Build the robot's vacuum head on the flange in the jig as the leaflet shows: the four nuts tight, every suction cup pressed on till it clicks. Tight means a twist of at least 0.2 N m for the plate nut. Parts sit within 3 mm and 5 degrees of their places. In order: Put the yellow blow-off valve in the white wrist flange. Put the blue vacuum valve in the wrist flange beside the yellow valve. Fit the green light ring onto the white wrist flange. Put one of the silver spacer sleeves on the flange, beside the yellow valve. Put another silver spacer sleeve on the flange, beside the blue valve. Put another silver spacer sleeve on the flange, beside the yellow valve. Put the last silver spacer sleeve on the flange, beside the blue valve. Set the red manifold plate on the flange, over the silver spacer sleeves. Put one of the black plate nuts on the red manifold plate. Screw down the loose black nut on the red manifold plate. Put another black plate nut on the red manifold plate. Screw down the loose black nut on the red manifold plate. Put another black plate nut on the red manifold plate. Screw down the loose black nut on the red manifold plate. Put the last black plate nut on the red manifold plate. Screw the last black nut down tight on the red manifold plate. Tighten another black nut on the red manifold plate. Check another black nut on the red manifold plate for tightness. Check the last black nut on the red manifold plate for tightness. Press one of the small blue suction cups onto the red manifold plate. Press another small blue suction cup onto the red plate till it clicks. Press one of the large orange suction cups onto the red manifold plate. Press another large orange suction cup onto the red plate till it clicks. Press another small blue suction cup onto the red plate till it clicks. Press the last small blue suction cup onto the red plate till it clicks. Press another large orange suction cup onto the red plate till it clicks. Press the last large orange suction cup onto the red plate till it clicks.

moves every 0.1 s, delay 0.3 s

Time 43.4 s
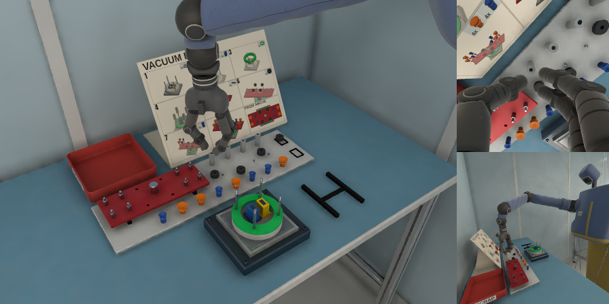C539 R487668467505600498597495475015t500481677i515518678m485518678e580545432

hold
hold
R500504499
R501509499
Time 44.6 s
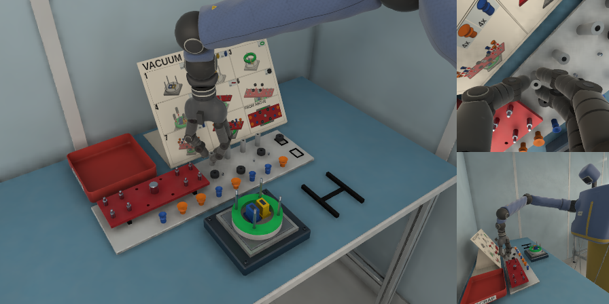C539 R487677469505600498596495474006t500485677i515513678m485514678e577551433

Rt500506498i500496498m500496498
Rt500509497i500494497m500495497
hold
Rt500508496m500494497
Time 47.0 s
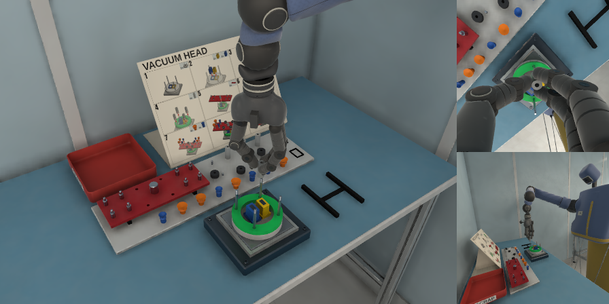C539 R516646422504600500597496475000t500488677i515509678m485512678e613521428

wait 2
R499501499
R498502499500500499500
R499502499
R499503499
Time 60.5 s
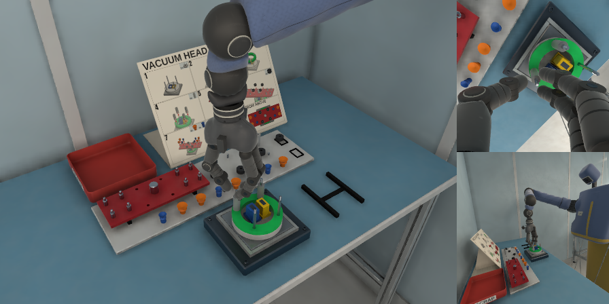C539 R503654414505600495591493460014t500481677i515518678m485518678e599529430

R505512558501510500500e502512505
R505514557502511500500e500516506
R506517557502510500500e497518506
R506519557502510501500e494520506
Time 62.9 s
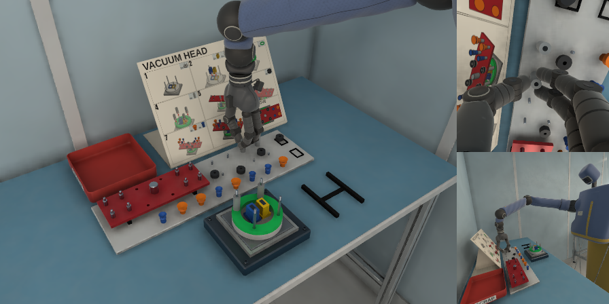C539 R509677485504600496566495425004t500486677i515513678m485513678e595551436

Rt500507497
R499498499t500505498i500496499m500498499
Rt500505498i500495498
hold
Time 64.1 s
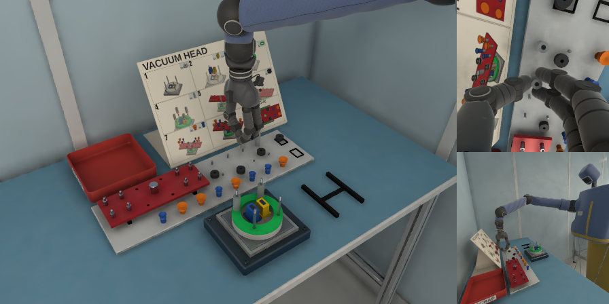C539 R509673484503600496566495425001t500488676i515512678m485509677e596547436

R511477447i500494498m500497499e525486497
R511478445499502499500t500507498e523489497
R511479445e521490497
R511480445499502499500e520491497
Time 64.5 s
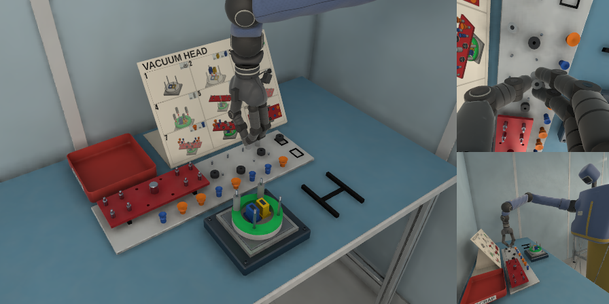C539 R513663469503600497565496424000t500488676i515512678m485509677e607540435

R512481445e519491496
R512482444498502499500e517491496
R512482444498502500500e515492496
R511484445499502499500e510484494
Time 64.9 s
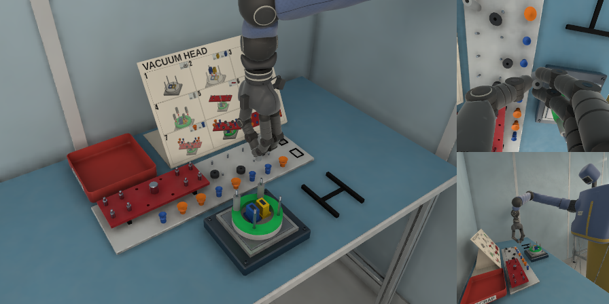C539 R518654446503600498563497423000t500489677i515513678m485510678e618534433

R510487448499502499500e504475490
R508492456e503483493
R506498469498501499500e503496498
R504502482
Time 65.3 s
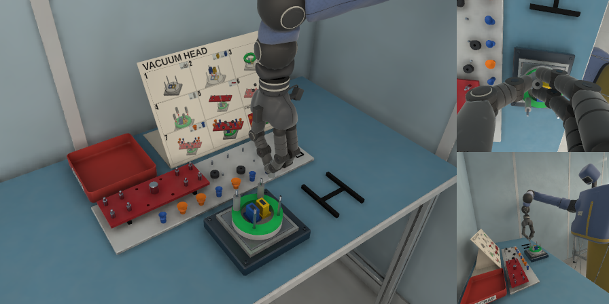C539 R524647422502600498561497421000t500489677i515513678m485510678e624528430

R501501492
R500500496t500504498i500495498m500497499
hold
hold
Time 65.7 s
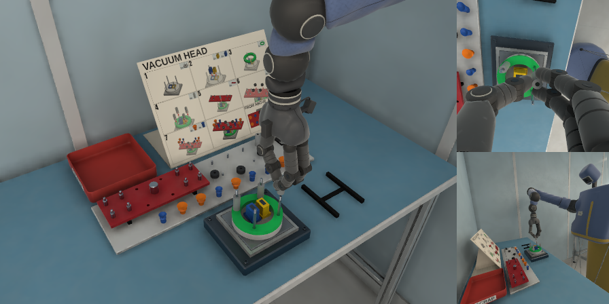C539 R527646409503600497560496420000t500489677i515513678m485510678e624523428

hold
hold
R498500499501500499500
R497501498502500497500
R498503498502500497500
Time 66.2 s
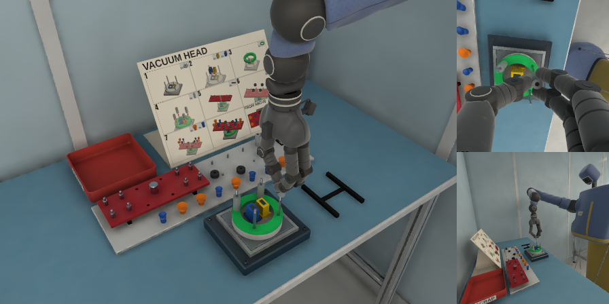C539 R527646408503600496560495420000t500488677i515513678m485509677e624523428

R499503498
R500503499
R500503499
hold
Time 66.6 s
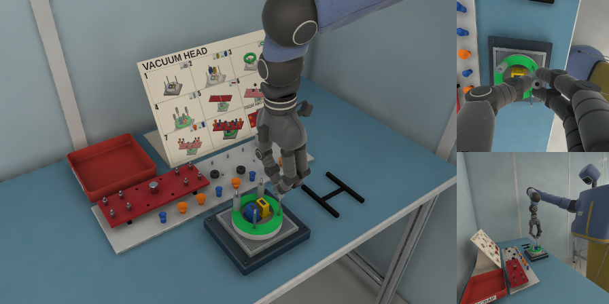C539 R526647408506600498559495420000t500488677i515513678m485509677e620523428

hold
hold
hold
R500504498
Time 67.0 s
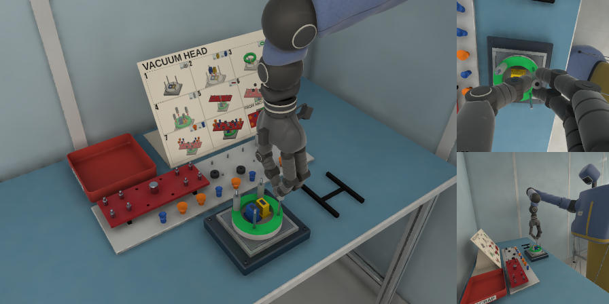C539 R526649408506600498559495420000t500488677i515513678m485509677e620524429

R500511498
R500516499
R499518499
R499518499e496511505
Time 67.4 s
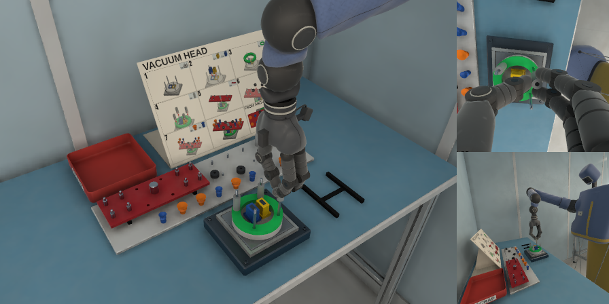C539 R526650408506600498559495420000t500488677i515513678m485509677e619524429

R500517499
R500513498
R500508498
R499502499
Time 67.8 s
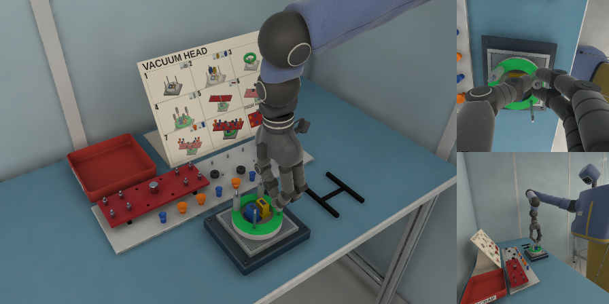C539 R526658408506600498559494420000t500488676i515513678m485509678e617529431

hold
hold
Rt500503499i500496499m500498500
Rt500501500i500499500m500499500
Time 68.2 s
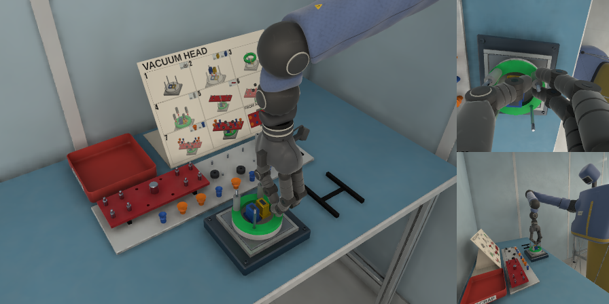C539 R526662408506600498559495420000t500488676i515513678m485509678e616531432

Rt500499500i500501500m500501500
Rt500498500i500502500m500502500
Rt500497500i500503500m500504500
Rt500496500i500504500m500505500
Rt500495500i500505499m500507500
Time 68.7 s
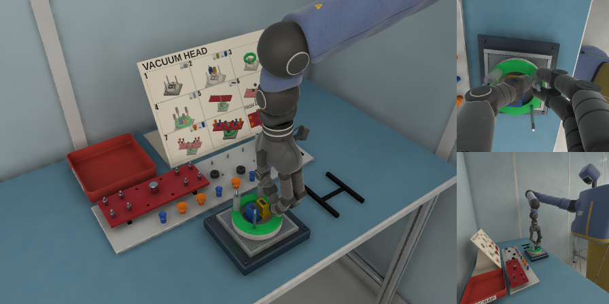C539 R526662408506600498559495420002t500487677i515514679m485510678e616531432

Rm500507500
Rm500504500
Ri500499500m500501500
Rm500499500
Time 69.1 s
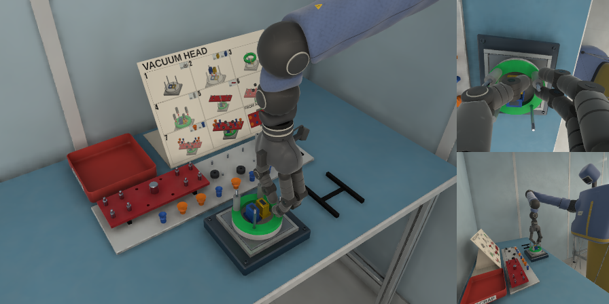C539 R526662408506600498559495420011t500483677i515518678m485515678e616531432

Ri500498500
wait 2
R500488499t500499500
R500477500
R499469509
R498470522500499500500e511484493
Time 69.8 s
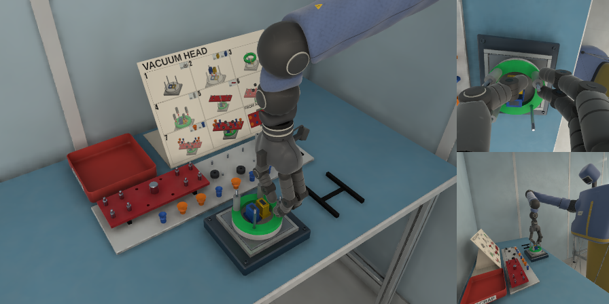C539 R526662408506600498559495420014t500481677i515518678m485518678e616531432

R496479539500498500500e508489495
R495491552500498500500e506500500
R495501558500498501500e502508503
R495507559500498501500e498510504
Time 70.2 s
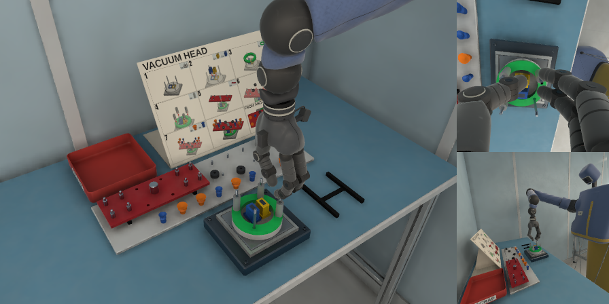C539 R526650413506600498560495420015t500480677i515518678m485518678e620525429

R495511558500498501500e493512505
R495514556e489514506
R496516556501498501500e486516507
R495518556e483517507
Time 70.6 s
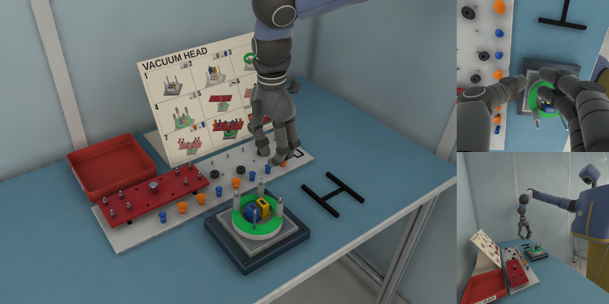C539 R524650437505600497563494422015t500480677i515518678m485518678e621526430

R495520555501498501500
R495520555502498501500
R496521552502498501500
R496520547501498501500
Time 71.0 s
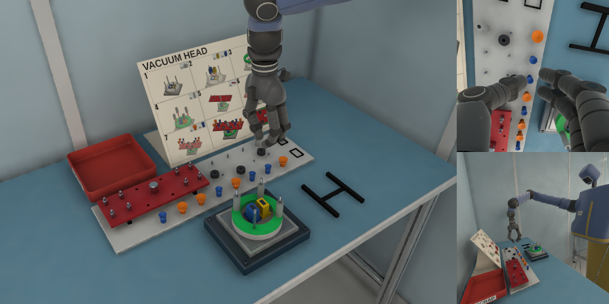C539 R522657462505600495565494424015t500480677i515518678m485518678e615532432

R497518536
R497513523
R498506510
hold
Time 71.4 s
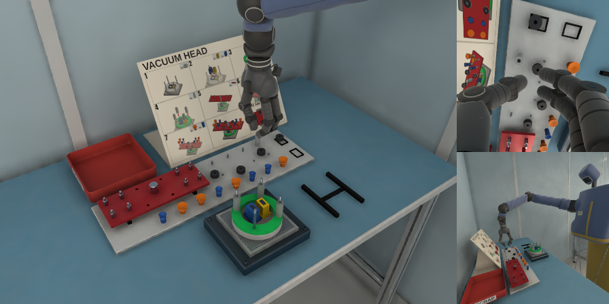C539 R520666485504600495567494426015t500480677i515518678m485518678e604540435

R500499499
hold
R500500499
R500504499
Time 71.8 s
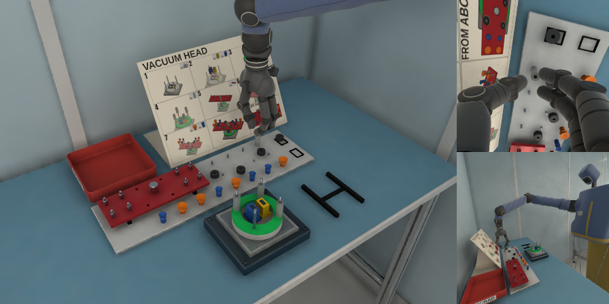C539 R520670492504600496567494426015t500480677i515518678m485518678e601544435

R500509499
R500512499e495508501
R500511499t500505499i500496500m500496500e496508501
R499507498e499511502
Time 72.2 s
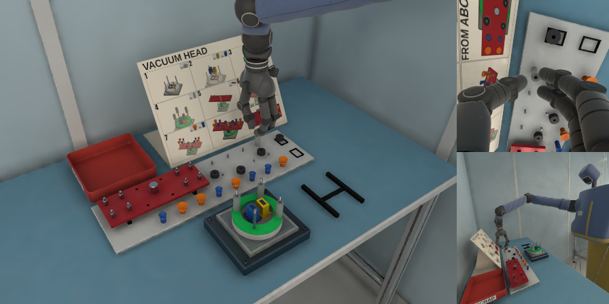C539 R520671492503600496567495426015t500480677i515518678m485518678e601544435

R499504498t500505500i500495500m500496500e499514503
Rt500504500i500495500m500495500
R500500499t500504500i500495500
Rt500499500i500501500m500495500
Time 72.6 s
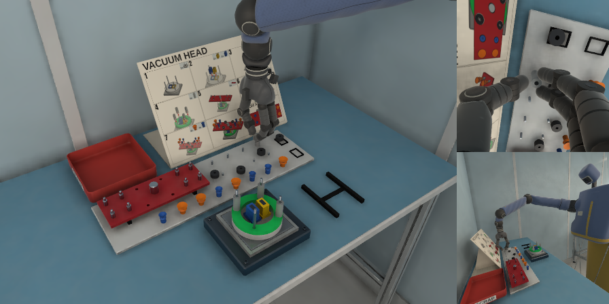C539 R520676492503600496567495426009t500484676i515515678m485515678e600547436

Rt500499500m500495500
Rt500503499i500497499m500498499
Rt500507497i500494498m500498498
Rt500506498
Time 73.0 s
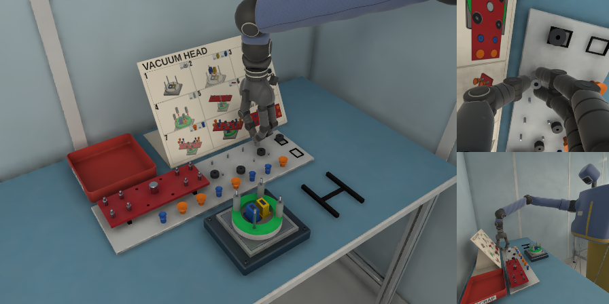C539 R520677492503600496567495426003t500486677i515512678m485511678e601549436

Rm500498499
R500496499
R500488499
R500480496
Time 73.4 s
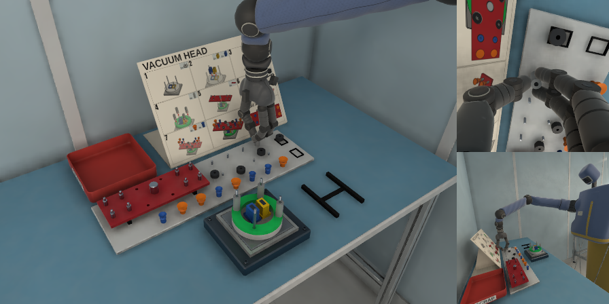C539 R520677492504600496567495426001t500487676i515512678m485510677e601549436

R499476487500499500500
R498476475
R496474461500499500500
R495474450500498500500
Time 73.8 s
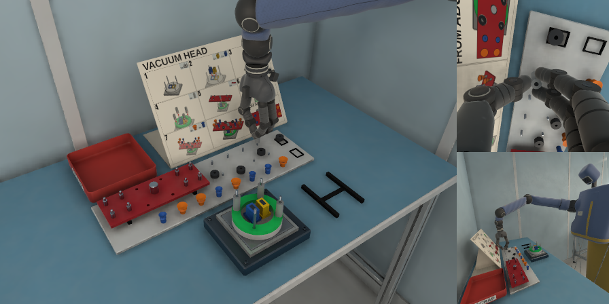C539 R520673492503600496567495426001t500487676i515512678m485510677e602546436

R495473445e514482495
R495475443499498499500t500505498i500494498e511483495
R495476442499498499500t500506498i500493498m500497499e509485495
R495478442499498499500e507487495
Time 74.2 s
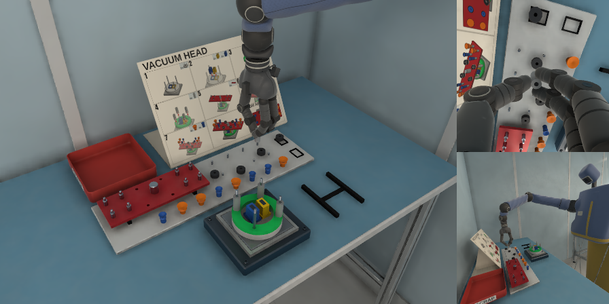C539 R519663477503600497569496427001t500487676i515512678m485510677e609539434

R494478441499498500500e505488495
R494479441498498500500i500493497e502489496
R495481440498498499500e499489496
R494482440499498499500e494480492
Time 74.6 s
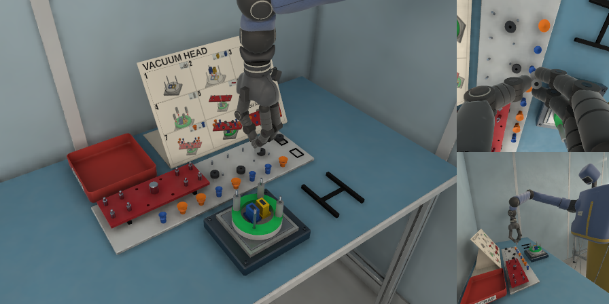C539 R517653453503600498571497429000t500488676i515512678m485509677e614530432

R494484439499498499500e489472488
R494487439498498499500e488479491
R495494442e489492496
R496501448499498500500
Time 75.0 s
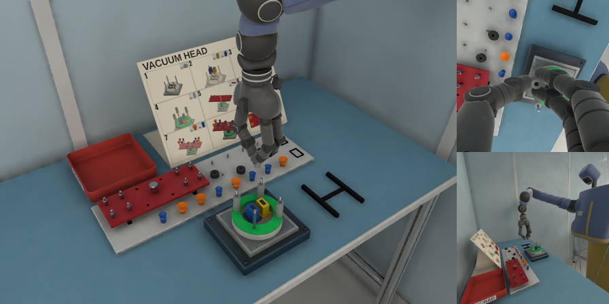C539 R515645428503600498573497432000t500488676i515511678m485509677e615523429

R496508464
R497511480
R498508491
R499503495
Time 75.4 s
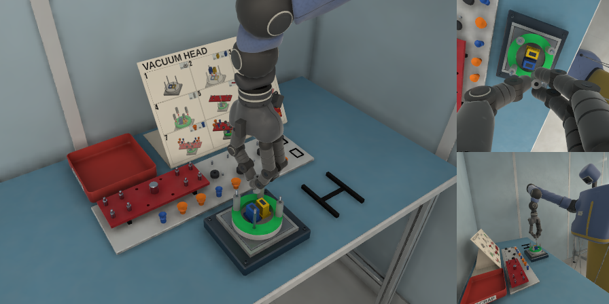C539 R513642404503600498575496434000t500488676i515511678m485509677e609516425

R500500497499500500500
hold
hold
R499500498
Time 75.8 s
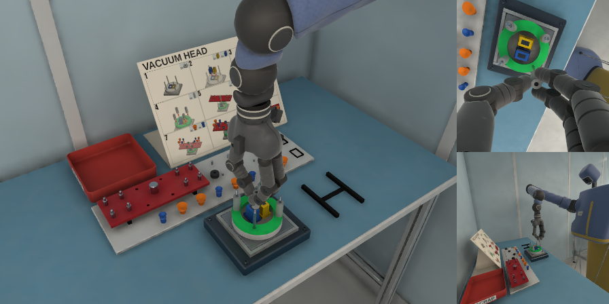C539 R512646398503600497575496434000t500488676i515511678m485509677e606518426

R499501498502500499500
R499502497505500499500i500493497m500499500
R499503497504500499500
R500503497i500494498m500497499
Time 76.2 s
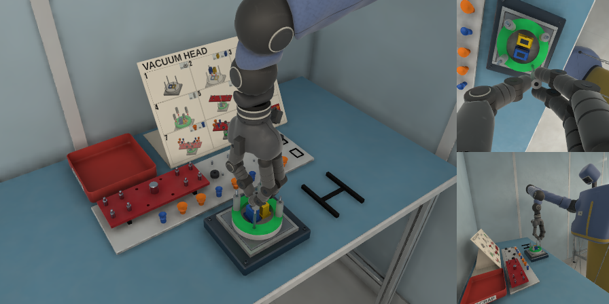C539 R512646398504600497575495434000t500488676i515511678m485509677e606519427

R500503499t500504498i500496498m500498499
R500503499
Rm500499499
R499500498
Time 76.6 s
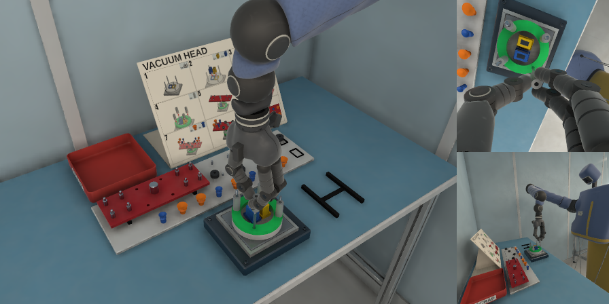C539 R512648398505600501575497434000t500488676i515512678m485509678e603518426

hold
hold
R500504499
R500510499
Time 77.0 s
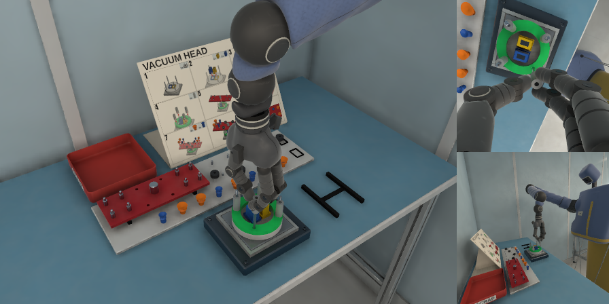C539 R512649398505600501575497434001t500488676i515512678m485509677e603519426

R500515499e496509504
R500518499
R500519498
R500517498t500505498i500494498m500498499
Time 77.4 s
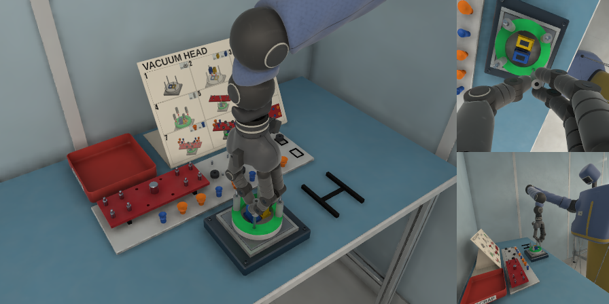C539 R512652398505600501575497434001t500488676i515512678m485509677e602521427

R500512499t500506498
R500508498
R500503498i500494498m500497499
R500500499
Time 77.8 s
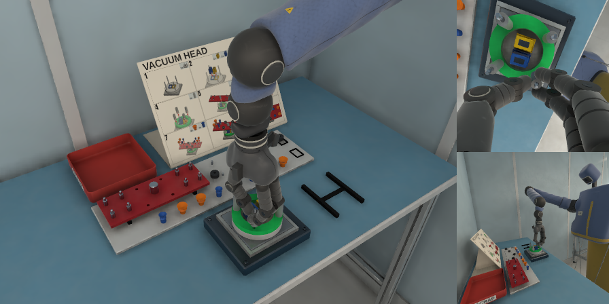C539 R512660398505600501575497434001t500487676i515512678m485509677e599525429

R500499499
hold
Rt500505498i500495499m500499500
Rt500502500i500498500
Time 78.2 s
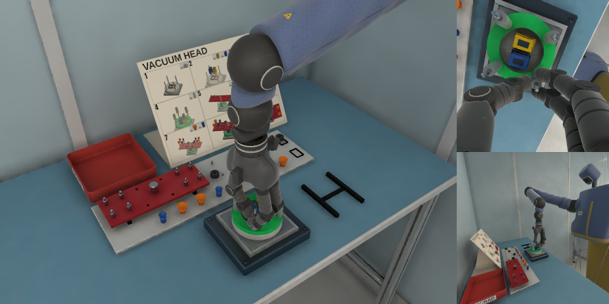C539 R512662398505600501575497434000t500487676i515512678m485509677e599527430

Rt500499500i500501500m500501500
R500498499t500498500i500502500m500502500
Rt500497499i500503499m500504499
Rt500496500i500505500m500505500
Ri500504500
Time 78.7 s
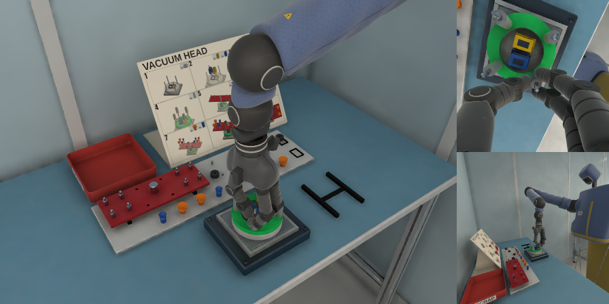C539 R512662398505600501575497434002t500487677i515512679m485509677e599527430

Rt500498500m500503500
Rm500502501
Rt500499500m500502501
Rm500502501
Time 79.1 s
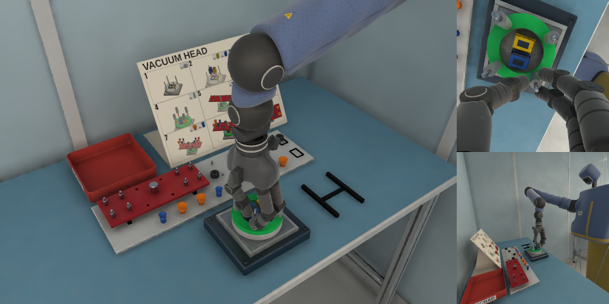C539 R512661398505600501575497434010t500483677i515517678m485514677e599527430

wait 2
R499488498t500494500i500505500m500507500
R497477500
R488469505e500482492
R477469512i500502500e493483492
R463478522499500500500e481491494
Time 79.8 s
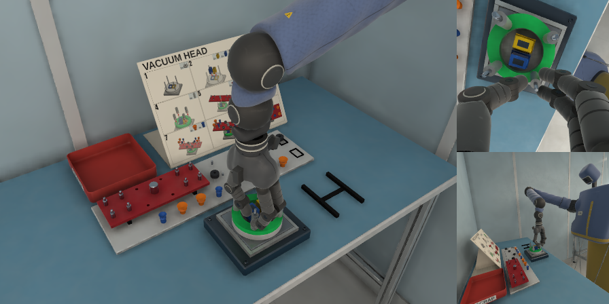C539 R512660398505600501575497434016t500480677i515519678m485518678e599526429

R454492529e470502497
R449504531e463509498
R449511530500500501500e462515499
R451515529e460519499
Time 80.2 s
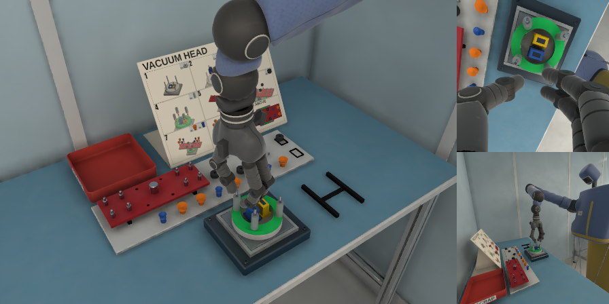C539 R503648404504600500575497434025t500476676i515523678m485523678e596519426

R452517529501499502500e459521498
R452521529500499502500e458523496
R453523529
R455524527
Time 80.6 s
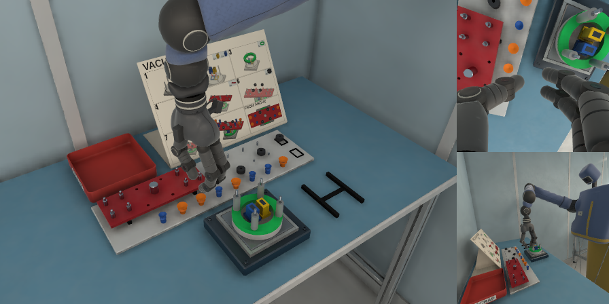C539 R481652417504600499575496434025t500475676i515523678m485523678e578524424

R459524524
R469520518501500502500
R480515512
R491507506
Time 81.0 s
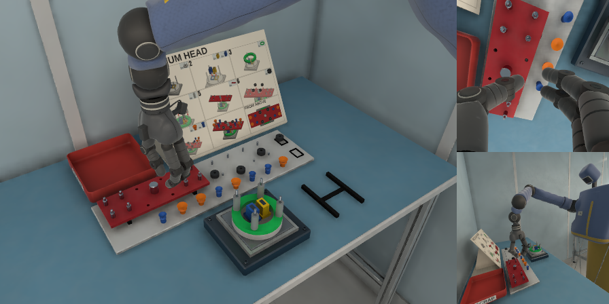C539 R461662430504600497575495435025t500475676i515523678m485523678e559534421

hold
hold
hold
R500505499
